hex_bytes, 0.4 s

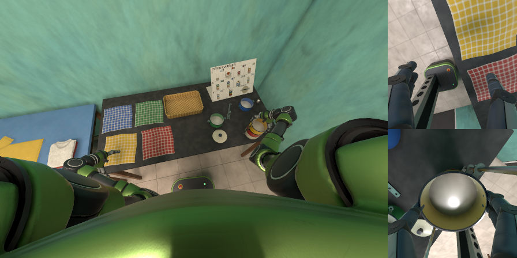R 487 854 445, 0 100 0, 73 0 -68, 112, tips 0 -64 146, 12 65 147, -12 65 147. L -497 798 152, 0 100 0, 24 0 97, 126, tips 0 75 145, 12 -74 147, -12 -74 147. Base. Camera 1002, 0 90 43, 100 0 0

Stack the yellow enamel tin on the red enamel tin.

80280183D8008008003C08007F27FC8008008008007F2800800800800800800800000800800800800800800800800800800800800
